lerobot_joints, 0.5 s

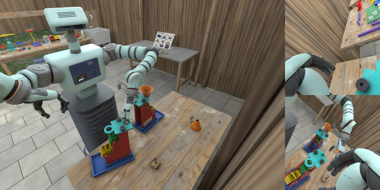R joints 80 76 -42 86 -94 121 96, 436 -283 561, -9 -2 -100, 9 100 -3, 34, tips 13 16 104, 20 63 105, 6 62 105. L joints 88 46 -79 102 89 -48 46, 485 -24 371, -2 -15 -99, -63 77 -10, 65, tips 13 -1 105, 20 -79 106, 5 -78 105. Torso joints 316. Base. Camera 886 -314 867, -57 58 -59, 73 69 -3
{"right_j1.pos": 79.5, "right_j2.pos": 76.4, "right_j3.pos": -41.6, "right_j4.pos": 85.9, "right_j5.pos": -94.1, "right_j6.pos": 121.1, "right_j7.pos": 95.7, "right_grip.pos": 42, "right_thumb_x.pos": 13.3, "right_thumb_y.pos": 16.1, "right_thumb_z.pos": 104.4, "right_index_x.pos": 19.7, "right_index_y.pos": 62.7, "right_index_z.pos": 105.2, "right_middle_x.pos": 5.7, "right_middle_y.pos": 62.0, "right_middle_z.pos": 105.3, "left_j1.pos": 88.3, "left_j2.pos": 46.2, "left_j3.pos": -79.0, "left_j4.pos": 102.2, "left_j5.pos": 88.8, "left_j6.pos": -48.4, "left_j7.pos": 45.9, "left_grip.pos": 80, "left_thumb_x.pos": 12.6, "left_thumb_y.pos": -1.2, "left_thumb_z.pos": 104.7, "left_index_x.pos": 19.8, "left_index_y.pos": -78.9, "left_index_z.pos": 106.0, "left_middle_x.pos": 5.4, "left_middle_y.pos": -78.2, "left_middle_z.pos": 105.5, "t1.pos": 315.7, "forward.pos": 0.0, "left.pos": 0.0, "turn_left.pos": 0.0}

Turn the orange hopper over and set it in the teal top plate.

{"right_j1.pos": 79.5, "right_j2.pos": 76.5, "right_j3.pos": -41.6, "right_j4.pos": 85.9, "right_j5.pos": -94.1, "right_j6.pos": 121.2, "right_j7.pos": 95.6, "right_grip.pos": 42, "right_thumb_x.pos": 13.2, "right_thumb_y.pos": 16.2, "right_thumb_z.pos": 104.4, "right_index_x.pos": 19.7, "right_index_y.pos": 62.7, "right_index_z.pos": 105.2, "right_middle_x.pos": 5.7, "right_middle_y.pos": 62.1, "right_middle_z.pos": 105.3, "left_j1.pos": 71.3, "left_j2.pos": 56.5, "left_j3.pos": -71.6, "left_j4.pos": 101.2, "left_j5.pos": 73.5, "left_j6.pos": -31.0, "left_j7.pos": 59.7, "left_grip.pos": 100, "left_thumb_x.pos": 12.6, "left_thumb_y.pos": 9.1, "left_thumb_z.pos": 103.6, "left_index_x.pos": 19.9, "left_index_y.pos": -87.7, "left_index_z.pos": 104.9, "left_middle_x.pos": 5.3, "left_middle_y.pos": -87.4, "left_middle_z.pos": 105.3, "t1.pos": 315.7, "forward.pos": -0.1, "left.pos": -0.1, "turn_left.pos": 0.0}
